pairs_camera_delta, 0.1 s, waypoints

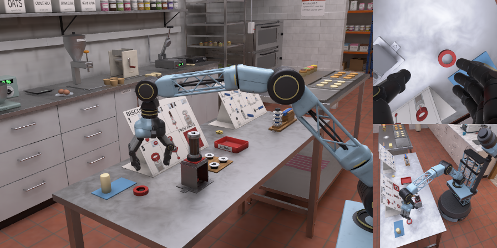R -135 140 1339, -1 95 30, -98 4 -17, 85, tips 0 -60 176, 30 49 178, 0 49 178, -30 50 178. Base. Camera 661, -3 -95 -30

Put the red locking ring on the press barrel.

position x=-34 y=+47 z=+4 rotation rx=-0.3 ry=-20.2 rz=-8.9 grip=-8 thumb thumb_x=+0 thumb_y=+5 thumb_z=+0 index index_x=+0 index_y=-2 index_z=+0 middle middle_x=+0 middle_y=-2 middle_z=+0 ring ring_x=+0 ring_y=-3 ring_z=+0 | base forward=+0 left=+0 turn_left=+0.0
